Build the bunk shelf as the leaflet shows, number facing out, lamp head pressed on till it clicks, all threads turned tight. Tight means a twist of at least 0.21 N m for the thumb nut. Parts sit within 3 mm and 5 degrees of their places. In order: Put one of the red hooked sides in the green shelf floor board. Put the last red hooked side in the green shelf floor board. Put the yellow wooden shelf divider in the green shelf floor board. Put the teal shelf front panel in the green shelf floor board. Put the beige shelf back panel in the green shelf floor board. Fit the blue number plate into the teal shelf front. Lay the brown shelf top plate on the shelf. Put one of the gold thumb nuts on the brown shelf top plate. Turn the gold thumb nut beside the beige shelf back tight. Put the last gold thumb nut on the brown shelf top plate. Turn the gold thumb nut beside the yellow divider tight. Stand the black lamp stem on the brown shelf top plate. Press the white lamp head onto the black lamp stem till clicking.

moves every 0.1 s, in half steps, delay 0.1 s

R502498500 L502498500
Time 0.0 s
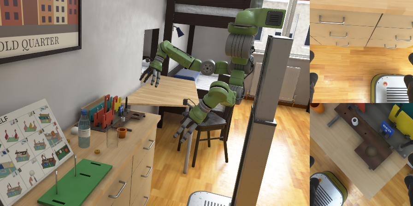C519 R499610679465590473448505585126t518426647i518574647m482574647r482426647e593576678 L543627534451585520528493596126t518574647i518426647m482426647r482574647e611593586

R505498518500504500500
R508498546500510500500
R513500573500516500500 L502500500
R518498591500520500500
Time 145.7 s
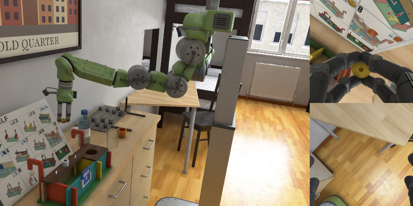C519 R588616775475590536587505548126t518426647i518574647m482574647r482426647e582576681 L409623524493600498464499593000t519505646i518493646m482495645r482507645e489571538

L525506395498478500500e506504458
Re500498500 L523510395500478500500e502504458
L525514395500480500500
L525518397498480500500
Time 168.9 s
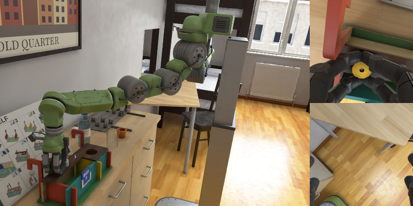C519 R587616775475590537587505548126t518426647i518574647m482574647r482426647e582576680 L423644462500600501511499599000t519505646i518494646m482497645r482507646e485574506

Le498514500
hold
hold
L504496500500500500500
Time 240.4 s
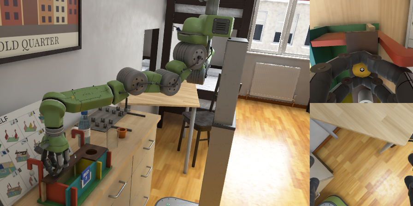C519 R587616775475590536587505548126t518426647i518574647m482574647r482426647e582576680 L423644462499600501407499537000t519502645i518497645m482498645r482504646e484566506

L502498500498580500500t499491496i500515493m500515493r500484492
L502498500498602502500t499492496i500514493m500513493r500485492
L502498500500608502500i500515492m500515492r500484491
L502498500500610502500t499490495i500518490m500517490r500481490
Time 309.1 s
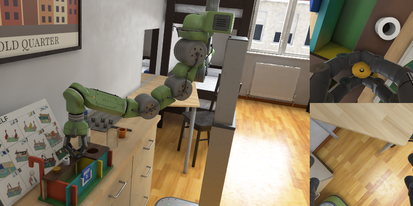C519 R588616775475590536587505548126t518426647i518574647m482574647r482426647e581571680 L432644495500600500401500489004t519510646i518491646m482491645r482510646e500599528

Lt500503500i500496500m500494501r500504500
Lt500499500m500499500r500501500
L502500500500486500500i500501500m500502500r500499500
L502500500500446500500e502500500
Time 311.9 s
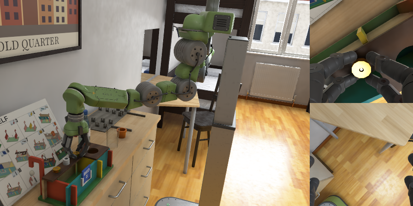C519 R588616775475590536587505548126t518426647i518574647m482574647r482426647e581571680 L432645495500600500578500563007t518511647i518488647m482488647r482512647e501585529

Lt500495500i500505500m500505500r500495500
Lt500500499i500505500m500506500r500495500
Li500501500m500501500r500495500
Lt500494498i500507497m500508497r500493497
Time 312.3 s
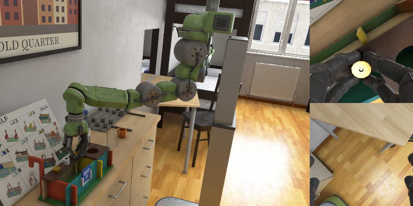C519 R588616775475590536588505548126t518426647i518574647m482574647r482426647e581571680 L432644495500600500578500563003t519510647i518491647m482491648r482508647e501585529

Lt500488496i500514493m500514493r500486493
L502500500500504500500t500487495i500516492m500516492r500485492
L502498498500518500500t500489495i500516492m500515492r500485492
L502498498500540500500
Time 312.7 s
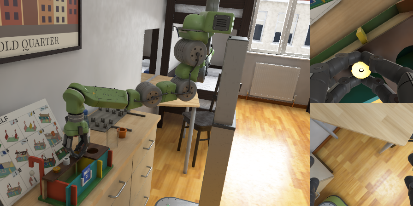C519 R587616775475590536587505548126t518426647i518574647m482574647r482426647e581571680 L432645495500600500579500561000t519505645i518493646m482495646r482506646e501585529

Re500500498 L502498500500574502500e500520500
L502498500500600502500r500485492
L502498498500612500500t499490495i500517491m500516491r500483491
L502498498500614500500t499489494i500520490m500518490r500481490
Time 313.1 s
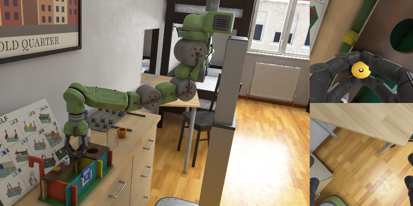C519 R588616775475590536587505548126t518426647i518574647m482574647r482426647e581571680 L432645495500600500600500508000t519504645i518493646m482495646r482506646e501588529

L502498500500614500500t499487493i500522488m500520488r500479488
L502498500500612500500m500520489
L502498500500612500500
L502498498500614500500
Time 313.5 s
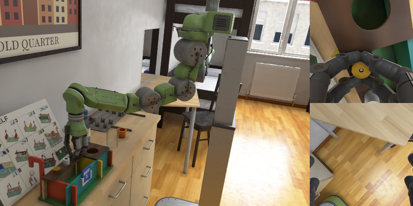C519 R587616775475590536587505548126t518426647i518574647m482574647r482426647e581571680 L432645495500600500565500424000t519504645i518493646m482495645r482506646e501592528

L502498498500614500500
L502498500500612500500
Re500500498 L502498500500612500500e498520498
L502498498500600500500
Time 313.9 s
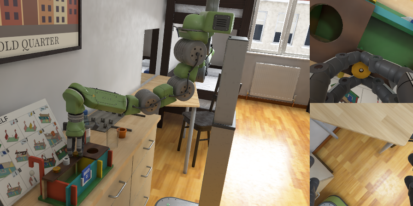C519 R588616775475590536587505548126t518426647i518574647m482574647r482426647e581571680 L432645495500600500488500401000t519504645i518493646m482495645r482506646e500595528

L502498498500560502500
hold
L504498500500502500500t500488494i500520489m500519490r500480489
Lt500492496i500515493m500514493r500486493
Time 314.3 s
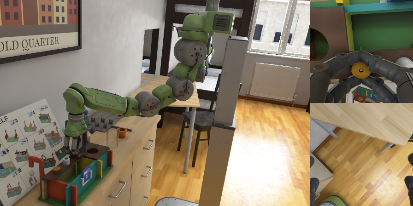C519 R588616775475590536588505548126t518426647i518574647m482574647r482426647e581571680 L432645495500600500462500408000t519504645i518493646m482495645r482506646e500596528

L502498498t500491496i500517492m500515493r500484492
Lt499490495i500517491m500516492r500483491
Lt499492496i500514493m500513493r500486493
Lt500498498i500508496m500507496r500493496
Lt500505500i500498499m500497499r500503499
Lt500509501i500493500m500491501r500508500
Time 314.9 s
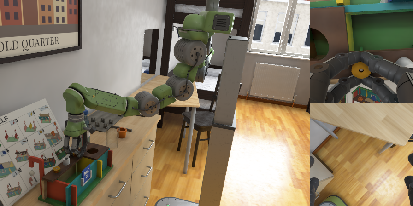C519 R588616775475590536588505548126t518426647i518574647m482574647r482426647e581571680 L432645495500600500462500407000t519505645i518493646m482495645r482506646e500596528

Lt499508502i500492501r500508501
Lt499507501i500493501m500491502r500507501
L502498500500490500500t500503501i500497501r500503501
L502500500500462500500t500501500m500497501
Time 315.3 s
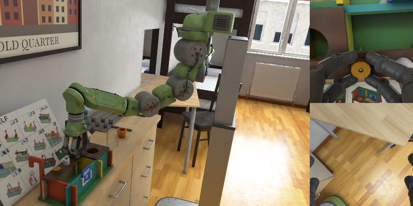C519 R588616775475590536587505548126t518426647i518574647m482574647r482426647e581571680 L432645495500600500463500407013t518515647i518485646m482486646r482515646e500596528

L502500500500434500500m500501500
L502500500500422500500i500501500r500499500
L502498500500422500500
L502498498500422500500
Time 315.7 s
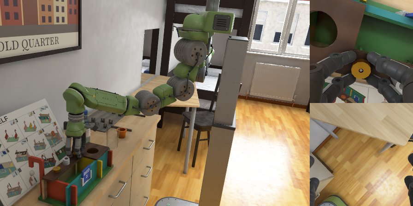C519 R587616775475590536587505548126t518426647i518574647m482574647r482426647e581571680 L432645495500600500509500400014t518515647i518485647m482485647r482515647e500594528

L502500498500432500500
L502500498502460500500
hold
hold
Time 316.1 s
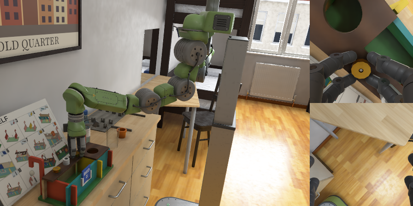C519 R588616775475590536587505548126t518426647i518574647m482574647r482426647e581571680 L432645495500600500546500411013t518515647i518486647m482485647r482514647e500593528

L502498500500544502500
L502498500500590502500
L502500500500608500500
L502500498500602500500
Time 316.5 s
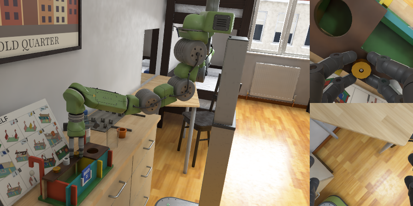C519 R588616775475590536588505548126t518426647i518574647m482574647r482426647e581571680 L432645495500600501517501401013t518515647i518486647m482485647r482514647e500594528

L502498498500564500500
L502498498500524502500
hold
hold
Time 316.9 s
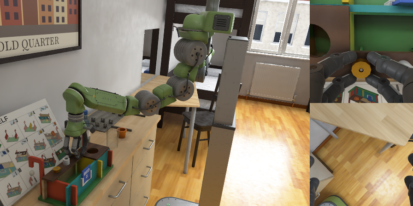C519 R587616775475590536587505548126t518426647i518574647m482574647r482426647e581571680 L432645495500600501468500405013t518515647i518486647m482485647r482514647e500595528

Lt500502500i500497500m500497500r500503500
Lt500508500i500491500m500492500r500509500
Lt500509500i500491500m500491500r500509500
hold
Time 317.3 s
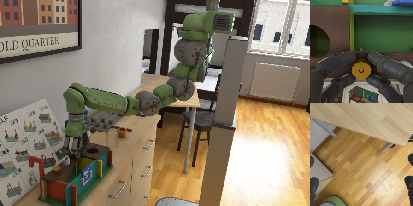C519 R588616775475590536588505548126t518426647i518574647m482574647r482426647e581571680 L432645495500600501469500405019t518518647i518483647m482483647r482517647e500595528

hold
hold
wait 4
L500498500
L492498502
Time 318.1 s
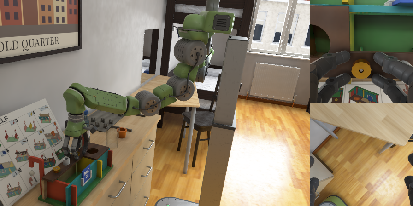C519 R588616775475590536587505548126t518426647i518574647m482574647r482426647e581571680 L432645495500600501469500405032t518524647i518476647m482476647r482524647e500595528

L484498505498500498500
L482498507
L484496505
L492498502
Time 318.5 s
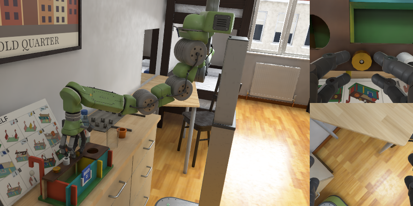C519 R587616775475590536587505548126t518426647i518574647m482574647r482426647e581571680 L428644497501600500469500405032t518524647i518476647m482476647r482524647e497594528

hold
hold
hold
Lt500497500i500503500m500503500r500497500
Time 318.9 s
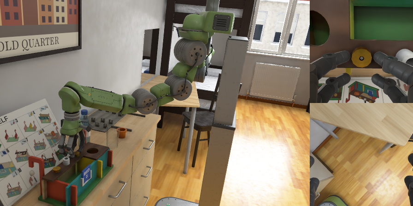C519 R588616775475590536587505548126t518426647i518574647m482574647r482426647e581571680 L428644497501600500469500405032t518524647i518476647m482476647r482524647e497593528

Lt500495500i500505500m500505500r500495500
Lt500495500i500505500m500505500r500495500
Lt500495500i500505500m500505500r500495500
Lt500500499i500501500m500505500r500495500
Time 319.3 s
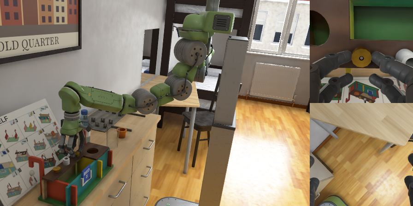C519 R587616775475590536587505548126t518426647i518574647m482574647r482426647e581571680 L428644497501600500469500405025t518520647i518479647m482481647r482519647e497593528

Lm500505500r500495500
Lt500500499i500500499m500505500r500495500
Lm500505500r500495500
Lt500501501m500505500r500495500
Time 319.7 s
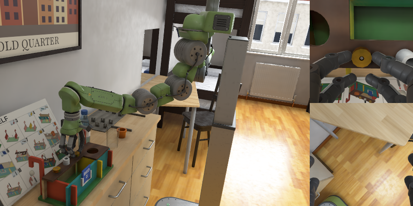C519 R588616775475590536588505548126t518426647i518574647m482574647r482426647e581571680 L428644497501600500469500405026t518521646i518479647m482487647r482513647e497593528

Lt500501500m500505500r500495500
Lm500506500r500495500
Lm500506500r500495500
Lt500492498i500511497m500511495r500489495
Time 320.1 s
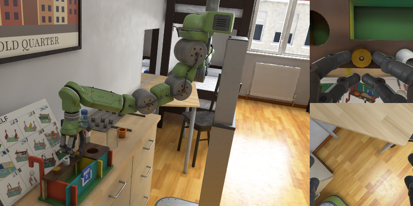C519 R588616775475590536587505548126t518426647i518574647m482574647r482426647e581571680 L428644497501600500469500405027t518522646i518479647m482493647r482508647e497593528

Lt500475489i500534483m500531479r500469479
Lt500463479i500549466m500544460r500455460
hold
L502498500500502500500
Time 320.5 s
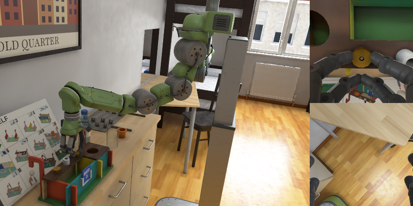C519 R587616775475590536587505548126t518426647i518574647m482574647r482426647e581571680 L428644497501600500469500405019t518518645i518482646m482496645r482505645e497593528

L502500502500512500500t500471485i500542474m500538471r500462471
Re498500500 L502502504500524500500t500477490i500535482m500531479r500468479e500514502
L504502504500528500500t500482493i500528487m500525485r500475485
L504502504500528500500
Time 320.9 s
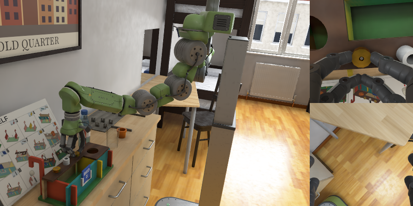C519 R588616775475590536588505548126t518426647i518574647m482574647r482426647e581571680 L428645497500600499458500409020t518518645i518482646m482496645r482505645e497595528

L504502504500530500500t500477490i500533483m500530480r500469480
L504502502502530500500t500473486i500538478m500535474r500464474
L504502502502530500500t500469483i500543472m500539468r500460468
L504502502500530500500t500466480i500547467m500543463r500457463
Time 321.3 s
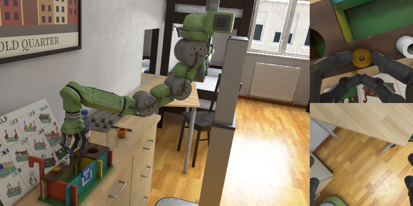C519 R588616775475590536587505548126t518426647i518574647m482574647r482426647e581571680 L428645498500600500440500420019t519518645i518482646m482496645r482505645e497596529

L504502502500528500500t500463477i500550462m500546457r500454457
L506500502500528500500t500462475i500552459m500547454r500453454
L506500502500530500500
L506500502500530500500t499464478i500550463m500545458r500455458
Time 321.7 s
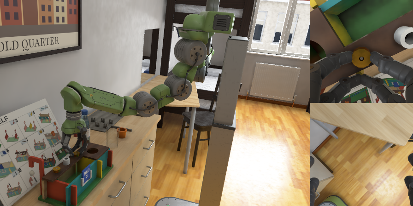C519 R587616775475590536588505548126t518426647i518574647m482574647r482426647e581571680 L429645499501600499422500437019t519517645i518482645m482496645r482505645e498597529

L506500502502530500500t499469483i500544471m500540467r500460467
L506500502502528500500t499475488i500538478m500534475r500466475
L506500502500528500500t500478490i500533483m500530480r500470480
L506500502500530500500t500479490
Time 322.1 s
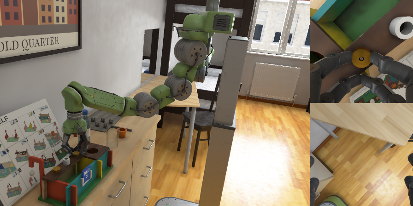C519 R588616775475590536587505548126t518426647i518574647m482574647r482426647e581571680 L430645499501600500412500453019t518518645i518482646m482496645r482505645e498598529

L506500502500530500500t500480491i500531485m500528482r500472482
L506502500500526500500t500475488i500536480m500533477r500467477
L504502500500516500500t500471485i500541475m500537471r500463471
Lt500468482i500545470m500541466r500459466
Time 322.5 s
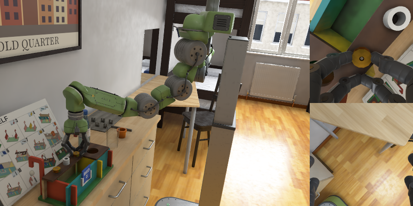C519 R588616775475590536587505548126t518426647i518574647m482574647r482426647e581571680 L431645500501600499404500472019t519518645i518482646m482496645r482505645e499599530

Lt500465479i500548465m500544460r500456460
Lt500462475i500552459m500547454r500453454
Lt500470483i500543472m500539468r500460468
Lt500489496i500517494m500516492r500484492
Lt500501500i500500501m500500501r500500501
Lt500502500i500499500m500499500r500501500
Lt500502500i500499500m500499499r500501499
L502500498t500501500i500498500m500499499r500501499
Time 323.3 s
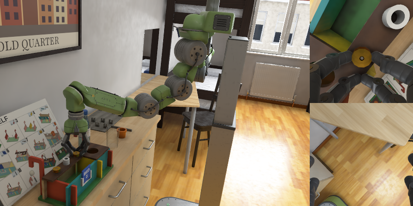C519 R588616775475590536587505548126t518426647i518574647m482574647r482426647e581571680 L431645500501600499404500473023t519520645i518481646m482493647r482507646e499599530

Lt500505501i500495500m500494500r500507500
Lt499508501i500493500m500487501r500514501
Lt499506501i500495500m500485501r500514501
Lt500502500i500499500r500511500
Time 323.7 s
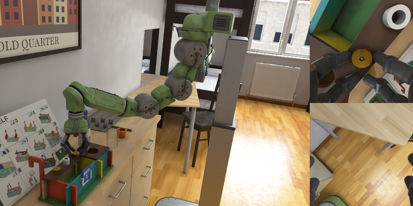C519 R587616775475590536588505548126t518426647i518574647m482574647r482426647e581571680 L431645500501600499404500473033t519525646i518476646m482488646r482513646e499599530

Lt500498500i500502500r500506500
Lt500496500m500497500
hold
hold
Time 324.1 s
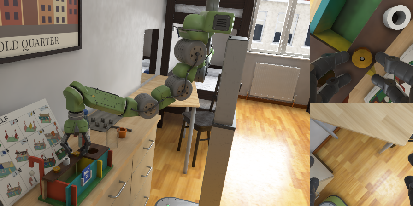C519 R588616775475590536588505548126t518426647i518574647m482574647r482426647e581571680 L431645500501600499404500473032t518524646i518476646m482476647r482524646e499599530

hold
L500496498500486502500
L498494498500474502500
L496496498502468500500
L496498498502468500500
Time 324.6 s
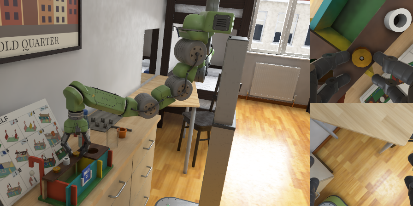C519 R588616775475590536587505548126t518426647i518574647m482574647r482426647e581571680 L430644499500600499407500464031t518524646i518476646m482476647r482524646e499599530

L496498496500468500500
L498500496500468500500
L498500496500466500500
L498500496500466500500
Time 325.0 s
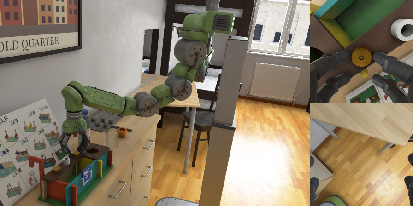C519 R587616775475590536587505548126t518426647i518574647m482574647r482426647e581571680 L429644499500600500420500440031t518524646i518476646m482476647r482524646e498597529

L498498496500468500500
L498498496500470500500
L500498496500482500500
hold
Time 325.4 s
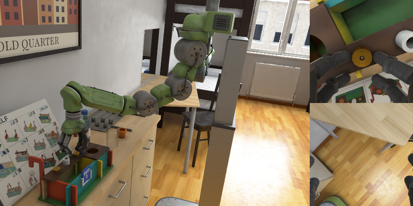C519 R588616775475590536587505548126t518426647i518574647m482574647r482426647e581571680 L428644498501600500436500423031t518524646i518476646m482476647r482524646e497595529

L502500500
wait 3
Lt500496500i500504500m500505500r500496500
hold
Lt500496500i500504500m500505500r500496500
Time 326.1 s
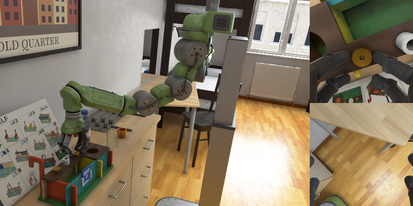C519 R588616775475590536587505548126t518426647i518574647m482574647r482426647e581571680 L428644498501600500436500423028t518522646i518478646m482478647r482522646e497595529

Lt500496500i500504500m500505500r500496500
Lt500501500i500504500m500505500r500496500
Lt500501500i500499500m500505500r500496500
Li500499500m500505500r500496500
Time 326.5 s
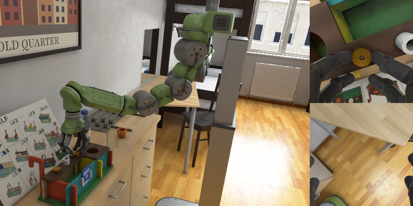C519 R588616775475590536587505548126t518426647i518574647m482574647r482426647e581571680 L428644498501600500436500423023t518520647i518480647m482483647r482518646e497595529

Lm500505500r500496500
Lm500505500r500496500
Lm500505500r500496500
Lm500506500r500496500
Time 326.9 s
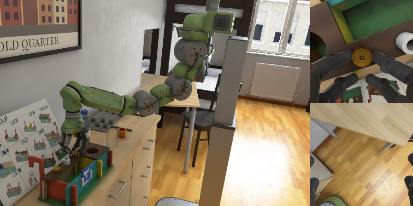C519 R588616775475590536587505548126t518426647i518574647m482574647r482426647e581571680 L428644498501600500436500423025t518521647i518480647m482490647r482513646e497595529

Lm500506500r500496500
Lr500496500
Lr500496500
Lr500495500
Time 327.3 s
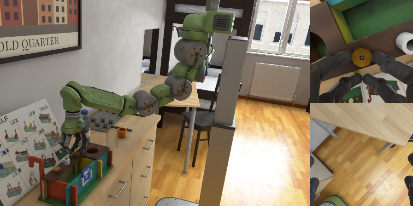C519 R588616775475590536587505548126t518426647i518574647m482574647r482426647e581571680 L428644498501600500436500423025t518521647i518480647m482495647r482509647e497595529

Lt500499500i500502500m500503499r500498500
Lt500482493i500525490m500525485r500477487
Lt500467483i500544473m500542466r500459468
Lt500460473i500553457m500551448r500450451
Li500552458r500451453
L502498500500506502500t500461474
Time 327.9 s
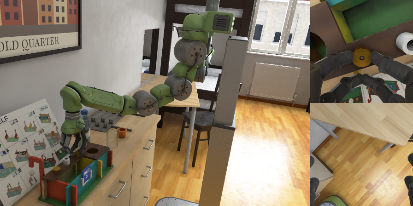C519 R587616775475590536587505548126t518426647i518574647m482574647r482426647e581571680 L428644498501600500436500423018t518517645i518483646m482498646r482506645e497596529

L504500500500516502500t500462475m500549450
L506500502500524500500
L506500502500528500500
L506500502500528500500
